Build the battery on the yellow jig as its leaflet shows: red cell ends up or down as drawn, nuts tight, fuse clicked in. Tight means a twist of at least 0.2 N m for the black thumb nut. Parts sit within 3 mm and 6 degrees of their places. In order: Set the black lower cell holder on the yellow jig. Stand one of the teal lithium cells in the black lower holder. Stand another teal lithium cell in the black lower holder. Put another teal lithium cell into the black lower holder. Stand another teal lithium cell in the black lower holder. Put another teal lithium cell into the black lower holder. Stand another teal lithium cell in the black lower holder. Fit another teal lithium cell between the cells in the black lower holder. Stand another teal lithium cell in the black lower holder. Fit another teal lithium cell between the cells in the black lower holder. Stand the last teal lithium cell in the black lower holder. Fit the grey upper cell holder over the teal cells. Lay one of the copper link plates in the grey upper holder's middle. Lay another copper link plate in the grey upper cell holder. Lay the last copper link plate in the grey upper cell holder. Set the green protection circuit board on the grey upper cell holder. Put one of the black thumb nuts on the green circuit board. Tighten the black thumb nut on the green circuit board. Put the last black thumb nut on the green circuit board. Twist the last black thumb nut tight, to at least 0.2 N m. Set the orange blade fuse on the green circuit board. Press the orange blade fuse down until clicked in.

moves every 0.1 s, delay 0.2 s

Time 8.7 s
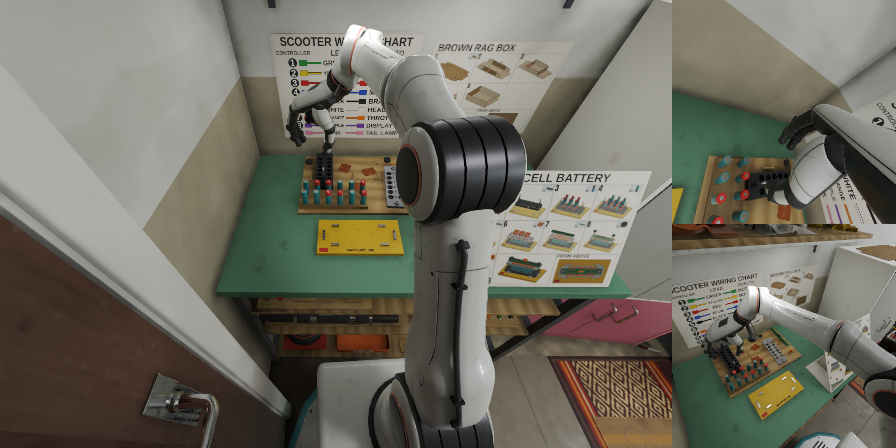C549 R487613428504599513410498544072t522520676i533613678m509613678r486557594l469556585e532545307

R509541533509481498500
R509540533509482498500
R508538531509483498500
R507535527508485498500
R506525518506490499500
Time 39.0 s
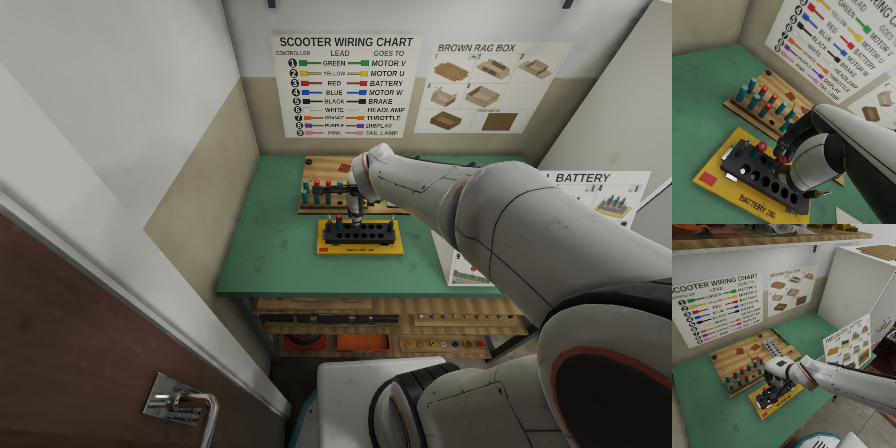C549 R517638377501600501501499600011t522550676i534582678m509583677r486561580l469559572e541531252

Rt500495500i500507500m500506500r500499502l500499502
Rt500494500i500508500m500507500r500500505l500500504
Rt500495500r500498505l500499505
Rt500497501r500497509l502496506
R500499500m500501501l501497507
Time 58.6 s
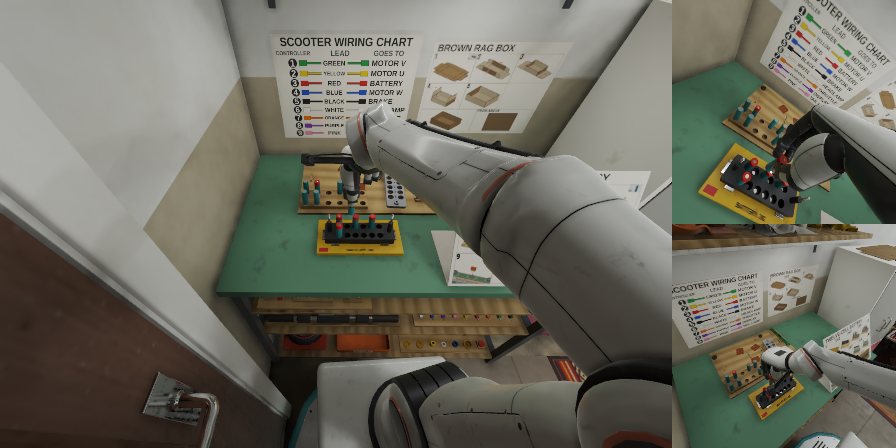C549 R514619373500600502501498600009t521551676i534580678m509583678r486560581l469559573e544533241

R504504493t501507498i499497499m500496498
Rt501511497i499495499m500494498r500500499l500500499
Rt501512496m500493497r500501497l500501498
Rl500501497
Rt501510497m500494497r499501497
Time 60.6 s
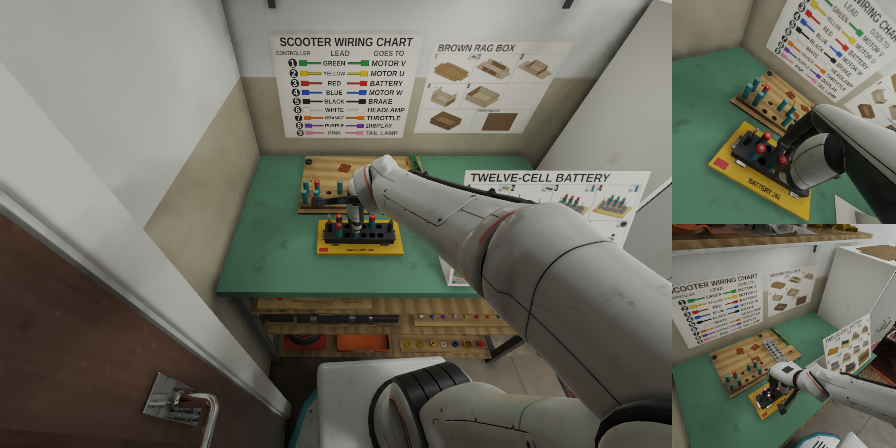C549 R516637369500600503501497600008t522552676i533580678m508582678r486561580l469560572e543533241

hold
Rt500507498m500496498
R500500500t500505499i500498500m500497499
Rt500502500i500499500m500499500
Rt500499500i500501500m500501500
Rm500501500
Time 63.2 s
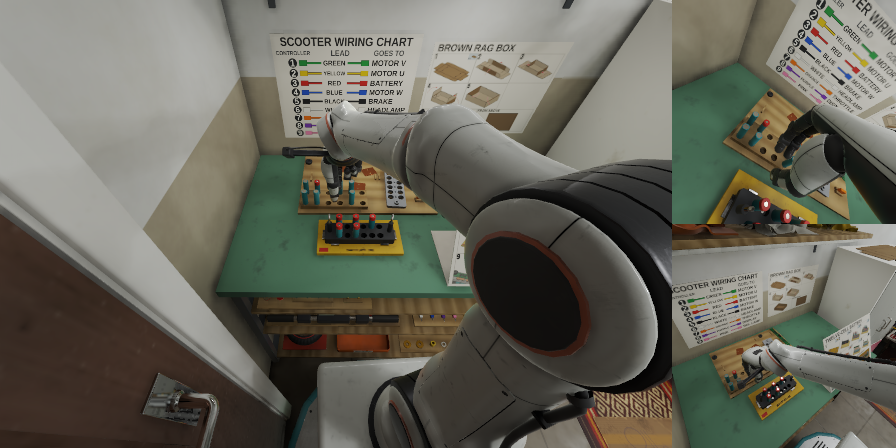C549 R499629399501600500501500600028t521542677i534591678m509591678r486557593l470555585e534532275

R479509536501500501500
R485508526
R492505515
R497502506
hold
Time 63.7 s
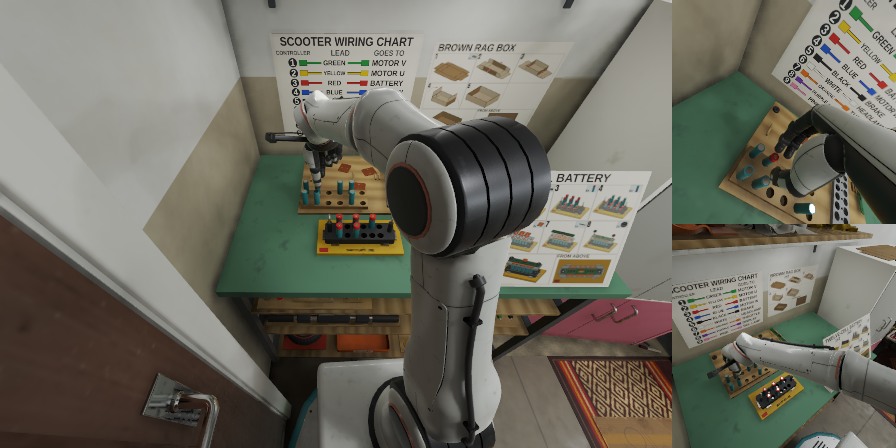C549 R488634417501600499501501600028t521542677i534591678m509591678r486557593l470555585e527538293

hold
hold
R501499499500500500500
hold
R501502499t500505500i500494500m500495500
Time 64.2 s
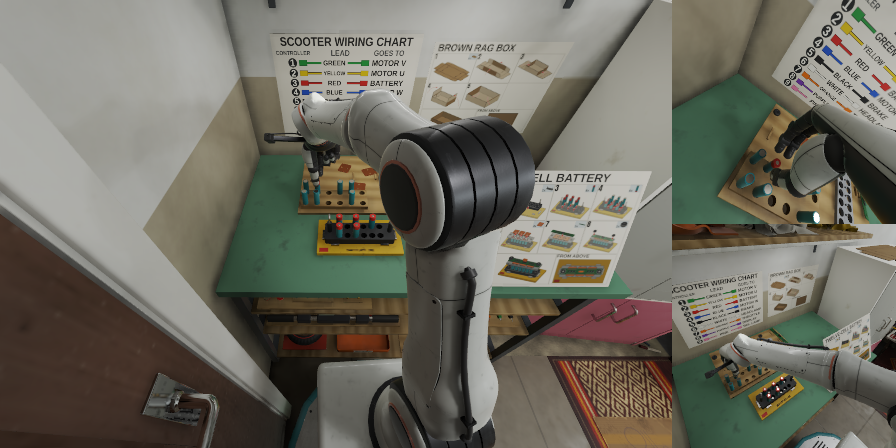C549 R487634419501600500501500600028t521542677i534591678m509591678r486557593l470555585e527538293

R502508499m500490500
R502513499t500505500i500494500m500495500
R501513499t500505500i500495500m500495500
R501507499t500505500
R501502499t500507498i499496499m499495499r500500499l500500499
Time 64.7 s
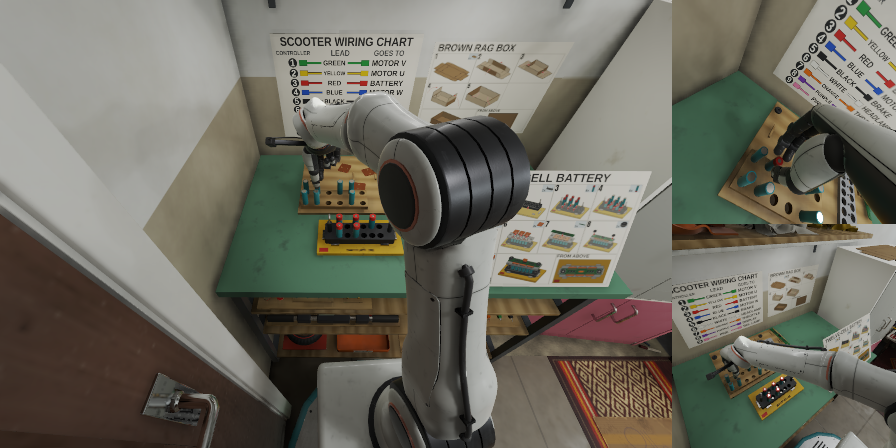C549 R487639419501600500501500600015t521547677i534584678m509584678r486557593l470555585e526539294

Rt501515495i498493497m499493497r500500496l501500496
Rt502516494i498492496m499492496
Rt501512496i499493497m500494497r500500496l501501496
Rt501512496i499492498m500493497r500500496l501501496
R501496499t501516495i499490497m500491497r500501496
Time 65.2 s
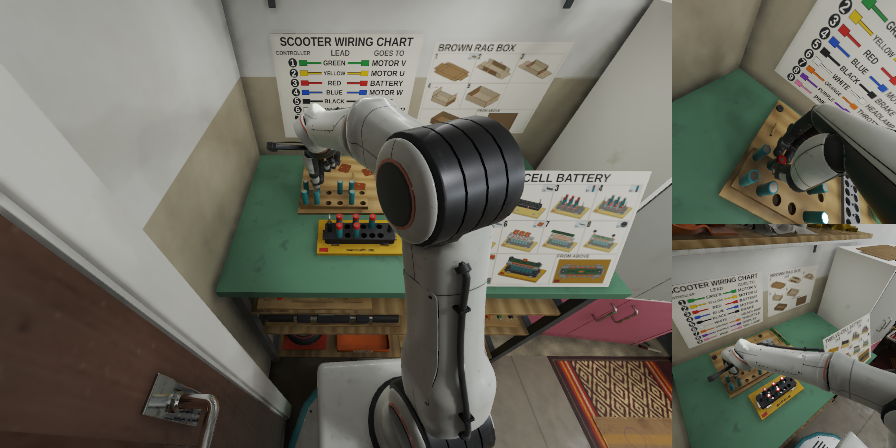C549 R487640419501600500501500600008t522552676i533582678m509581677r486557590l470555581e526539295

R501492499t501517494r500501496l500501497
R502483498t501516495r500501496l500501497
R503473496t501514496i498493498m499493497r499501496l500501497
R509469489t501512496m499494497l500501497
R517472480t501511497i498494498r499502498
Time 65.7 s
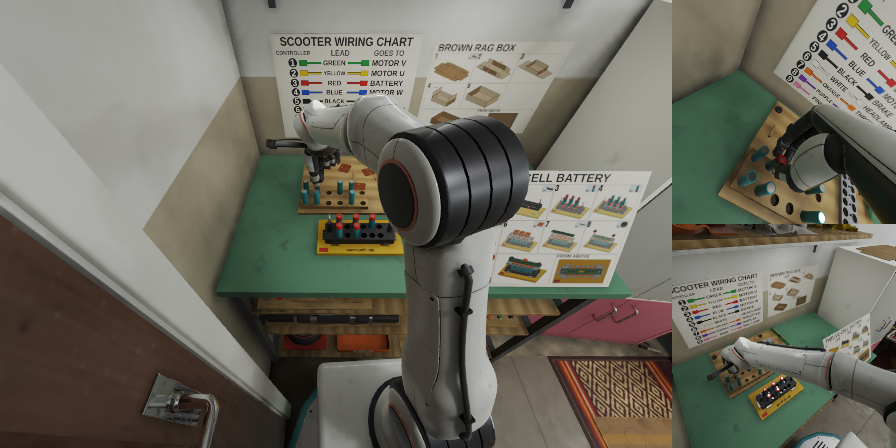C549 R488635418501600500501500600007t522552676i534581678m509580678r486558583l470557576e527538292

R524478471t500509498i499495499m500495498r500502498l500501498
R529484465t500508497i499495498m500496498
R533488462t500507498r500502499l500501499
R534489461t500505499i499497499m500497499
R534490461t500507498i499497499
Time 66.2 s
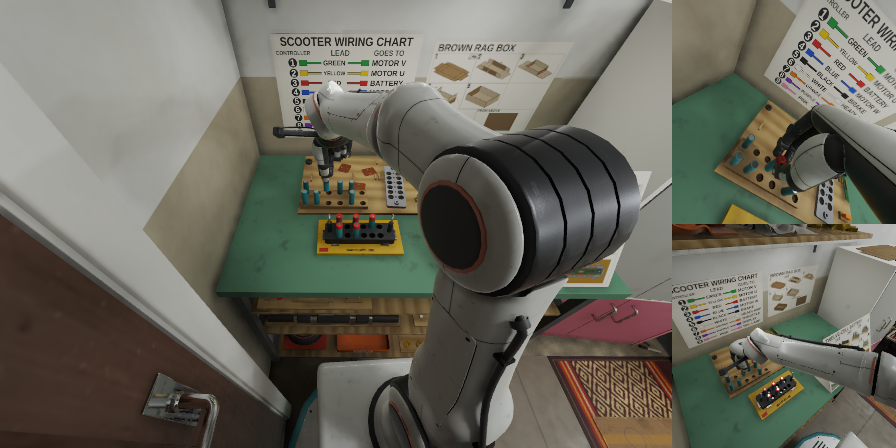C549 R499623405501600501501499600008t521551676i534581678m508580678r486560580l469559573e535532273

R533490461t500509498i499496499
R534491460t500507498
R534493460t500506498i499496499
R532497462t500504499i499497499
R530502465t500503499i499498499m500498499r500500501l501499501
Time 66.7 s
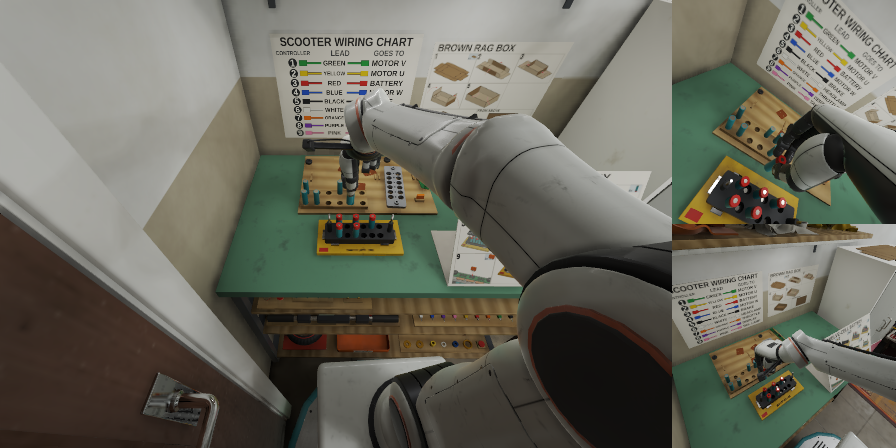C549 R516618384500600501501499600009t521551676i534581678m508581678r486561580l469560572e541532248

R524505473r500499502l501499502
R516507482r500499503l501499503
R509506490t500505498i500497499
Rt500507498i499496499m500497498r499500500l501500500
R501500499499500500500t500508498m500496498r499501498l500501498
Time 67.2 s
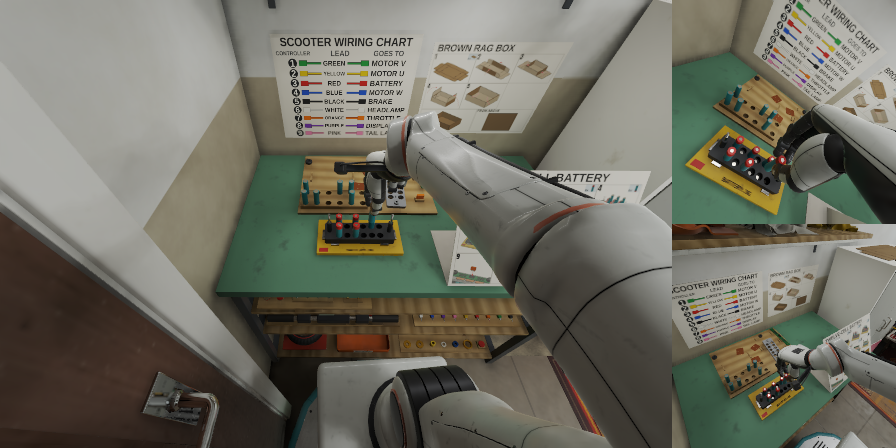C549 R528620370500600501501499600009t521550676i533581678m508580678r486560582l469558575e541535235

Rt500511497i499494498m500495498r500501497
Rm500495498
R501501500t500510497l500500499
R501504500501500500500t500509498
R501512500502500501500t500508498i499496499r499501499
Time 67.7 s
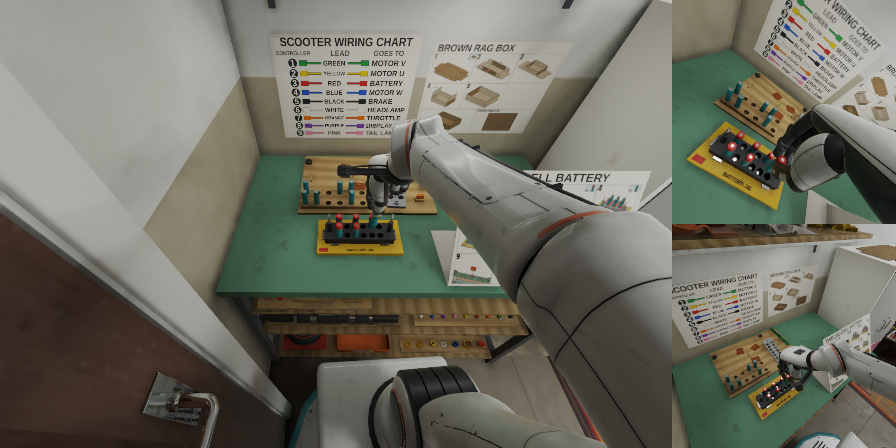C549 R529620369500600500501500600008t521551676i534581678m509580678r486561580l469559573e541535235

R501520500m500496498
R501524500501500501500t500507498
R500523500t500505499i499497499m500497499
R500520500t500504499l501500500
R500515500t500504499i499498499m500498499r500499501l501500501
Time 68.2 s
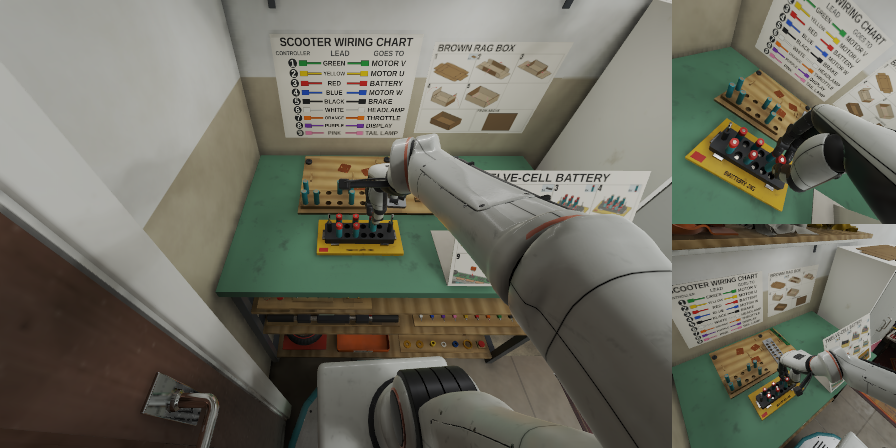C549 R529629369499600502501498600008t521551676i534581678m509580678r485561580l468559572e540534237

R501510500t500503499r500499502l501499502
R501507499t500502499m500499499r500499504l501498503
R501504499r500499504l501499503
Rt500506498m500498499r500499502
Rt501509498i499496499m500496499r500500499l501500500
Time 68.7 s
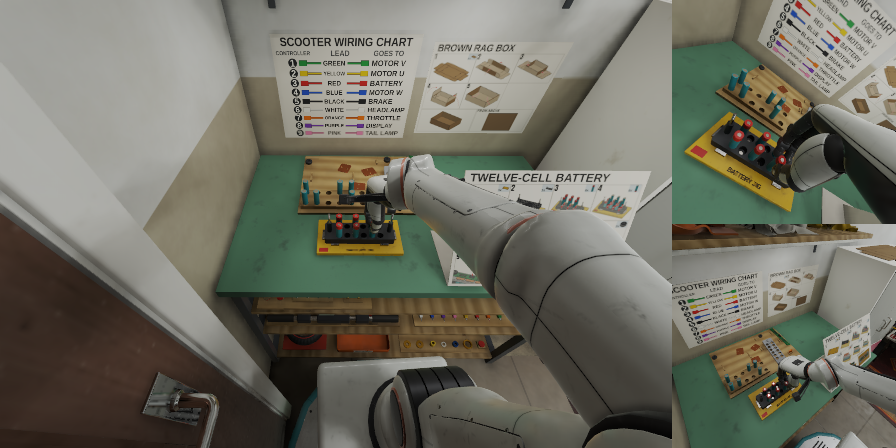C549 R529636369499600502501498600010t521550677i534581678m509581677r485560583l469558575e540534239

Rt501512497i499494498m500495498r500501497l501501498
Rm500494498r500501497l500501497
R500500500t500506498i499497499m500497499r500500499l500500499
Rt500499500i499500500m499500500r500499502l500499502
Rt500498500i500501500m500501500
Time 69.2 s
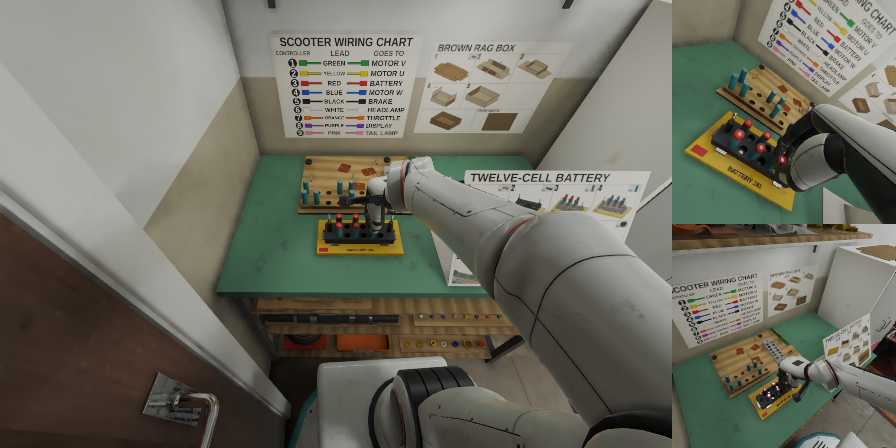C549 R529637369499600502501498600008t521551676i534581678m509581678r486560582l469558574e540534239

Rt500498500i500502500m500502500
Rt500498500i500502500m500503500
Rt500498500i500503500m500503500
Rt500494500i500508500m500508500r500499503l501500502
Ri500507500r500501505l501498504
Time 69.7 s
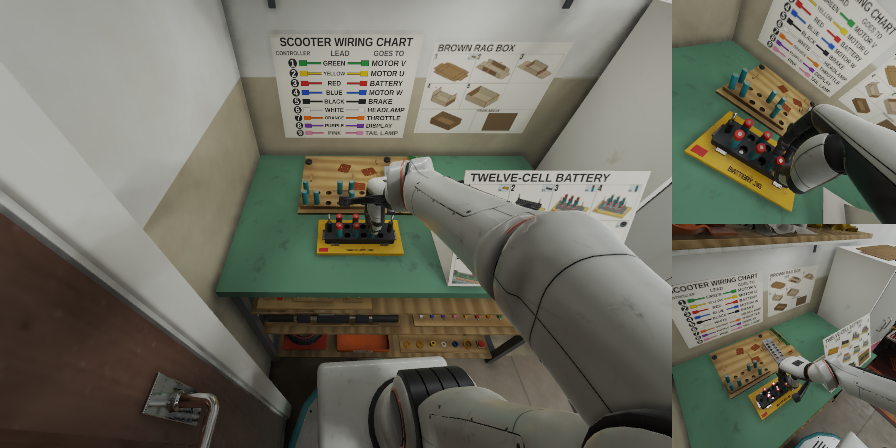C549 R529637369499600502501498600015t521548677i534584678m508584678r486559584l469558576e540534239

Rm501507500r500500505l501498504
Rm501506501l501498504
R500495500r500500503l501500502
R500488501m501505501r500500503l501500503
R499479504m500503501
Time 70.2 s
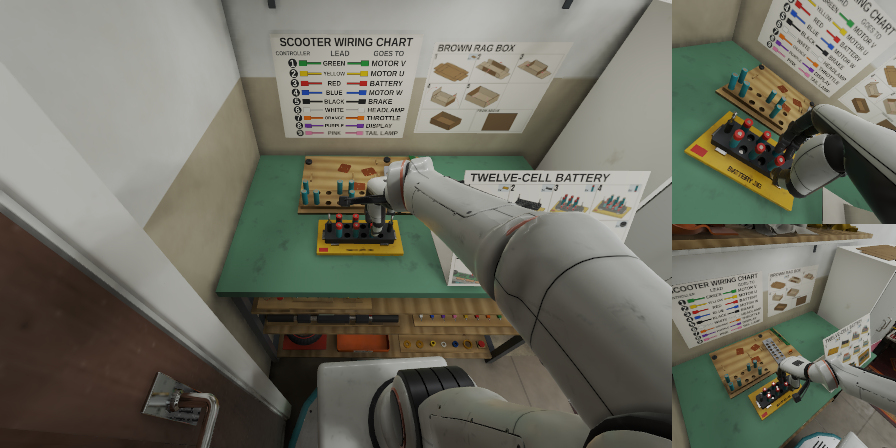C549 R529636369499600502501498600027t521542676i534591678m509591677r486559590l470555582e540534238

R497472508m500499500r500499502l500500502
R493477519m499498500
R488490532499500500500m500497500r500499501
R485504543r500499501
R483511549499500499500
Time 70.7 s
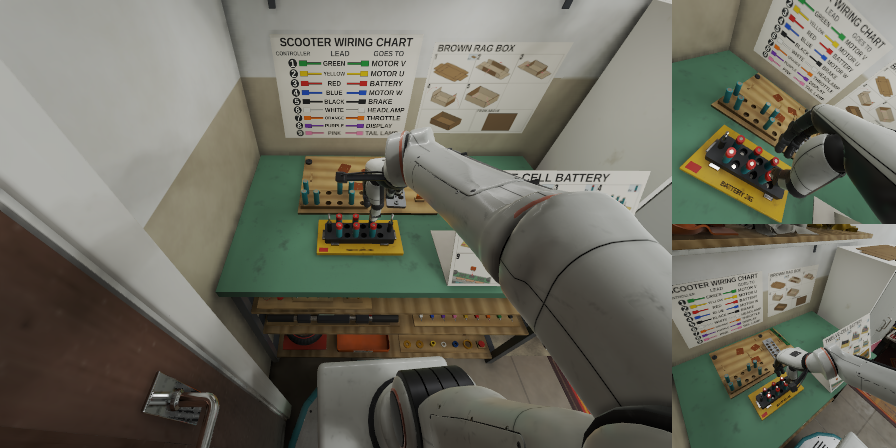C549 R526625377499600502501498600028t521542676i534591678m509592678r486558593l470555584e540532244

R482514550
R482514547500500500500
R485513539
R491510527501500500500
R495506515
